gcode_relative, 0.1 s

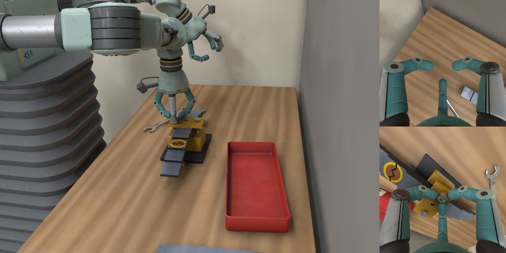R 435 88 932, 0 0 -100, -19 98 0, 23, tips 0 -19 132, 17 10 132, -17 10 132. L 497 419 1039, 57 25 -78, 75 -55 37, 41, tips 0 28 133, 25 -14 133, -25 -14 133. Base. Camera 698 -824 1368, -21 87 -44, 98 21 -4

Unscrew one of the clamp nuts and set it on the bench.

T1 G91 G1 X0.0 Y0.0 Z0.0 A0.0 B0.0 C0.0 S23.1
T2 G91 G1 X0.0 Y0.0 Z0.0 A0.0 B0.0 C0.0 S40.9
